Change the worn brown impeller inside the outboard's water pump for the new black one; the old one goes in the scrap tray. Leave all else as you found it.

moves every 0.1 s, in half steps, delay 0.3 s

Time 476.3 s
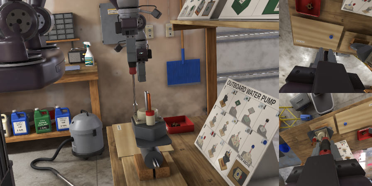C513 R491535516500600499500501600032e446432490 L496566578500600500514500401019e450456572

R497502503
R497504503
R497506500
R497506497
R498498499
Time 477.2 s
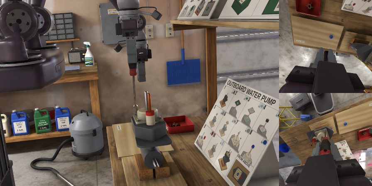C513 R491536516500600499500501600032e447433490 L495566578500600500514500401019e450456572

hold
hold
R501498498
R504498498
R501500498
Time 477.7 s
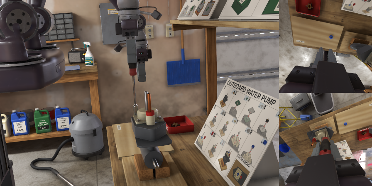C513 R491536516500600499500501600032e446432490 L495566578500600500514500401019e450456572

R494502501
R488502498
R487502494
R491502495
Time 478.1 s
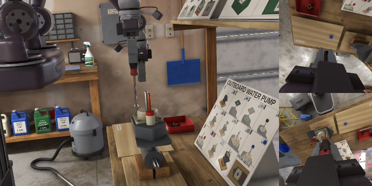C513 R491536516500600499500501600032e447433490 L496566578500600500514500401019e450456572

R500500500
R503500505
R501500508
R497500503
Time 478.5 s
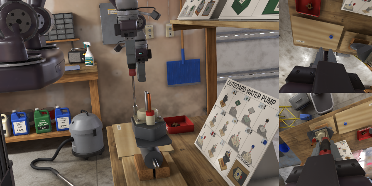C513 R490537516500600500500500600032e446432490 L495566578500600500514500401019e450456572

R497500497
R499500492
R502500491
R499500494
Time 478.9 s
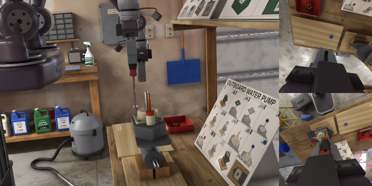C513 R491537516499600498500502600032e447433491 L496566578500600500514500401019e450456572

R496502502
R496504502
R497504500
hold
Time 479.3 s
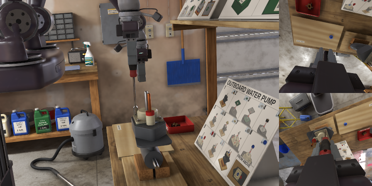C513 R491538516499600500500500600032e447433490 L495566578500600500514500401019e450456572

hold
R497498500501548498500
R497498500501596498500
R497496500501614498500
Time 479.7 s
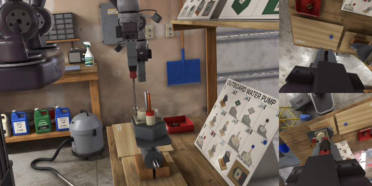C513 R491539516500600499500501600032e448433491 L495566578500600500514500401019e450456572

R497496500501616498500
R497496500500616500500
R497496500500616500500
R497498500501616498500
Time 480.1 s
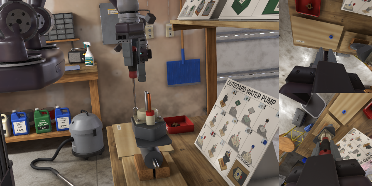C513 R490539516500600500561500579032e447433491 L496566578500600500514500401019e450456572

R497498500501616498500
R497498500501618498500
R499498502501616498500
R499498502501616498500
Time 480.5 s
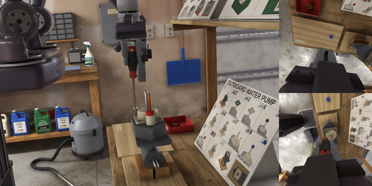C513 R490538516500600500600500507032e447433490 L496566578500600500514500401019e450456572

R499498502501616498500
R497498500501618498500
R497498500501616498500
R497498500503616497500
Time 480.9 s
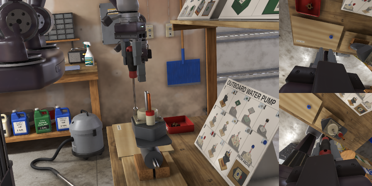C513 R491538516500600499571499429032e447433491 L496566578500600500514500401019e450456572

R497498500503616497500
R500498500503616497500
R500498500501616498500
R500498500501616498500
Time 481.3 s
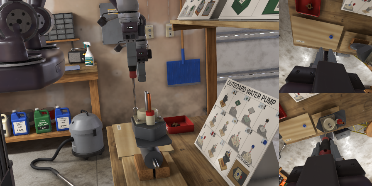C513 R490539516500600499493499400032e447433491 L495566578500600500514500401019e450456572

R499498502503616497500
R497496500501614496500
R497496500501616496500
R498498499503616497500
